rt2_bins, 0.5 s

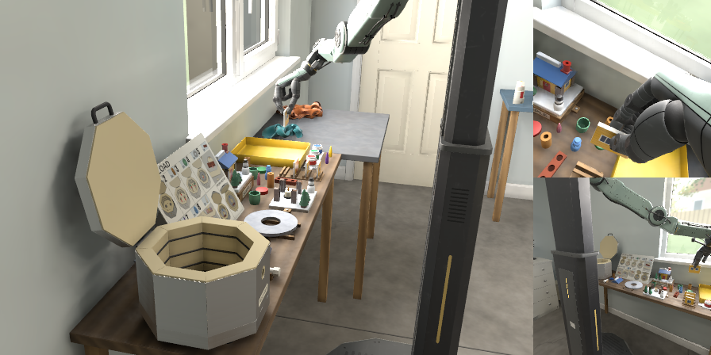R 493 -534 263, 0 22 -97, 100 2 0, 2, tips 19 46 149, 31 67 150, 8 67 150, -13 52 68. Base. Camera -12 1526 846, 25 -89 -38, -96 -27 1

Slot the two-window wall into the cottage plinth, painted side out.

0 126 135 125 128 128 103 255 128 128 128 128 128 128 128 128 128 128 128 128 128 128 128
